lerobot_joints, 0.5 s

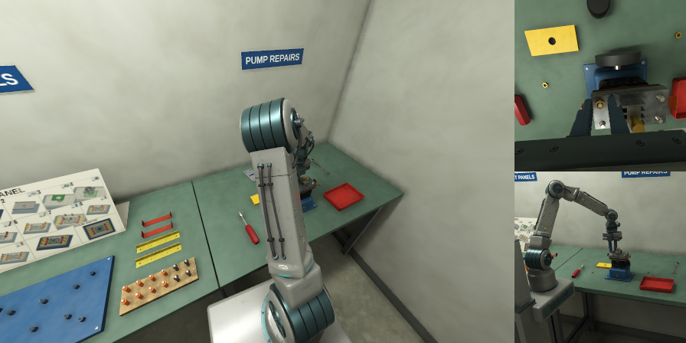R joints -6 30 -45 107 25 54 125, 476 -233 173, -1 0 -100, 7 -100 0, 21. Torso joints 557. Base. Head -20 41. Camera 3 121 727, 71 -26 -66, -35 -94 0
{"j1.pos": -5.6, "j2.pos": 30.0, "j3.pos": -45.1, "j4.pos": 106.6, "j5.pos": 25.4, "j6.pos": 54.3, "j7.pos": 125.1, "grip.pos": 19, "t1.pos": 557.1, "forward.pos": 0.0, "left.pos": 0.0, "turn_left.pos": 0.0, "pan.pos": -20.3, "tilt.pos": 40.9}

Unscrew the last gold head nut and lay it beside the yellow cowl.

{"j1.pos": -5.5, "j2.pos": 29.8, "j3.pos": -44.9, "j4.pos": 106.7, "j5.pos": 25.3, "j6.pos": 54.1, "j7.pos": 124.5, "grip.pos": 0, "t1.pos": 557.1, "forward.pos": 0.0, "left.pos": 0.0, "turn_left.pos": 0.0, "pan.pos": -20.3, "tilt.pos": 40.9}
